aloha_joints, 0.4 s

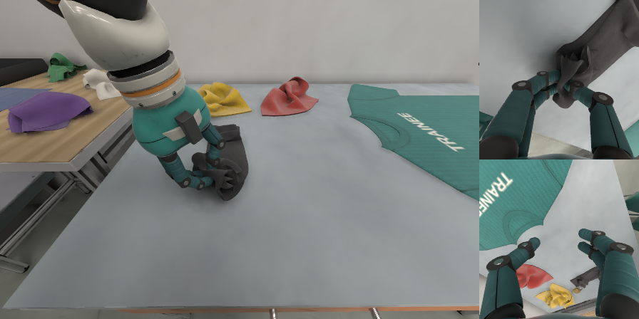R joints 68 86 -54 109 97 -91 -105, 411 -360 360, 0 1 -100, -82 58 1, 60, tips 0 -39 146, 12 38 147, -12 38 147. L joints 96 44 -104 116 -108 52 52, 379 46 199, 13 -16 -98, 68 -70 21, 1, tips 0 13 145, 12 -6 147, -12 -5 147. Torso joints 486. Base. Head -3 43. Camera 191 -4 404, 73 -4 -68, -5 -100 0
[1.683, 0.762, -1.818, 2.026, -1.880, 0.905, 0.916, 0.01, 0.000, 0.013, 0.145, 0.012, -0.006, 0.147, -0.012, -0.005, 0.147, 1.193, 1.504, -0.938, 1.897, 1.699, -1.589, -1.839, 0.47, 0.000, -0.039, 0.146, 0.012, 0.038, 0.147, -0.012, 0.038, 0.147, 0.486, 0.000, 0.000, 0.000, -0.050, 0.751]

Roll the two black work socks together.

[1.739, 0.670, -1.791, 1.854, -1.573, 1.025, 0.814, 0.00, 0.000, -0.014, 0.130, 0.012, 0.016, 0.135, -0.012, 0.018, 0.134, 1.193, 1.505, -0.937, 1.898, 1.700, -1.589, -1.840, 0.48, 0.000, -0.039, 0.146, 0.012, 0.038, 0.147, -0.012, 0.038, 0.147, 0.486, 0.000, 0.000, 0.000, -0.049, 0.751]
